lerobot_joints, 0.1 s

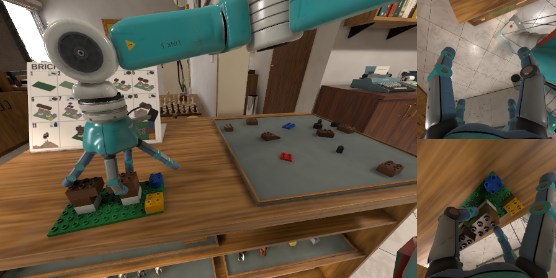R joints 80 29 -82 92 -97 78 100, 430 -50 893, -1 2 -100, -94 35 1, 42, tips 0 -28 123, 96 0 108, 0 28 123, -94 0 111. L joints 127 89 -80 108 -47 114 -35, 305 327 1307, -1 0 -100, 0 -100 0, 126, tips 0 73 123, 73 0 123, 0 -73 123, -73 0 123. Torso joints 477. Base. Head -35 28. Camera 151 -53 1099, 72 -51 -46, -58 -82 0
{"right_j1.pos": 79.8, "right_j2.pos": 28.8, "right_j3.pos": -82.2, "right_j4.pos": 92.0, "right_j5.pos": -97.0, "right_j6.pos": 78.0, "right_j7.pos": 99.9, "right_grip.pos": 33, "right_thumb_x.pos": 0.0, "right_thumb_y.pos": -27.5, "right_thumb_z.pos": 122.7, "right_index_x.pos": 96.2, "right_index_y.pos": 0.0, "right_index_z.pos": 108.5, "right_middle_x.pos": 0.0, "right_middle_y.pos": 27.6, "right_middle_z.pos": 123.0, "right_ring_x.pos": -94.0, "right_ring_y.pos": 0.0, "right_ring_z.pos": 110.6, "left_j1.pos": 127.5, "left_j2.pos": 88.6, "left_j3.pos": -79.6, "left_j4.pos": 107.8, "left_j5.pos": -47.3, "left_j6.pos": 114.0, "left_j7.pos": -35.3, "left_grip.pos": 100, "left_thumb_x.pos": 0.0, "left_thumb_y.pos": 72.7, "left_thumb_z.pos": 123.1, "left_index_x.pos": 72.8, "left_index_y.pos": 0.0, "left_index_z.pos": 123.1, "left_middle_x.pos": 0.0, "left_middle_y.pos": -72.8, "left_middle_z.pos": 123.1, "left_ring_x.pos": -72.8, "left_ring_y.pos": 0.0, "left_ring_z.pos": 123.1, "t1.pos": 476.6, "forward.pos": 0.0, "left.pos": 0.0, "turn_left.pos": 0.0, "pan.pos": -35.3, "tilt.pos": 27.5}

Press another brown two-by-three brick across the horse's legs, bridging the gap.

{"right_j1.pos": 81.3, "right_j2.pos": 30.1, "right_j3.pos": -81.0, "right_j4.pos": 93.5, "right_j5.pos": -95.3, "right_j6.pos": 79.5, "right_j7.pos": 100.2, "right_grip.pos": 34, "right_thumb_x.pos": 0.0, "right_thumb_y.pos": -27.3, "right_thumb_z.pos": 122.7, "right_index_x.pos": 95.5, "right_index_y.pos": 0.0, "right_index_z.pos": 108.8, "right_middle_x.pos": 0.0, "right_middle_y.pos": 27.8, "right_middle_z.pos": 122.6, "right_ring_x.pos": -96.6, "right_ring_y.pos": 0.0, "right_ring_z.pos": 108.1, "left_j1.pos": 127.5, "left_j2.pos": 88.6, "left_j3.pos": -79.6, "left_j4.pos": 107.8, "left_j5.pos": -47.3, "left_j6.pos": 114.0, "left_j7.pos": -35.3, "left_grip.pos": 100, "left_thumb_x.pos": 0.0, "left_thumb_y.pos": 72.7, "left_thumb_z.pos": 123.1, "left_index_x.pos": 72.8, "left_index_y.pos": 0.0, "left_index_z.pos": 123.1, "left_middle_x.pos": 0.0, "left_middle_y.pos": -72.8, "left_middle_z.pos": 123.1, "left_ring_x.pos": -72.8, "left_ring_y.pos": 0.0, "left_ring_z.pos": 123.1, "t1.pos": 476.6, "forward.pos": 0.1, "left.pos": 0.0, "turn_left.pos": 0.0, "pan.pos": -35.2, "tilt.pos": 27.5}
